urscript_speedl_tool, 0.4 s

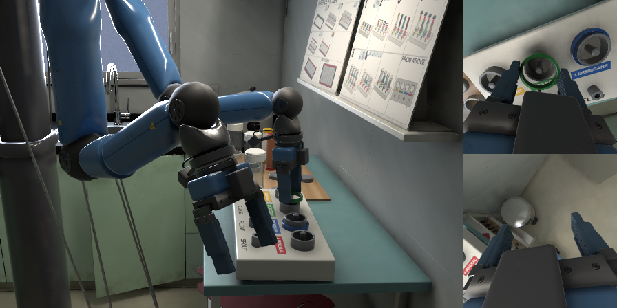R 29 308 546, 36 88 -30, -63 0 -78, 94. L 155 386 972, 9 99 -5, -48 0 -88, 61. Base. Camera 486, 1 28 96, 100 -2 0

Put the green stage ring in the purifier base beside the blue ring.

speedl(in_tool([0.000, 0.000, 0.000, 0.00, 0.00, 0.00]), a=5) # right
rq_move(0) # right
speedl(in_tool([-0.001, 0.001, 0.015, 0.00, 0.00, 0.00]), a=5) # left
rq_move(101) # left
set_base([0.000, 0.000, 0.000])
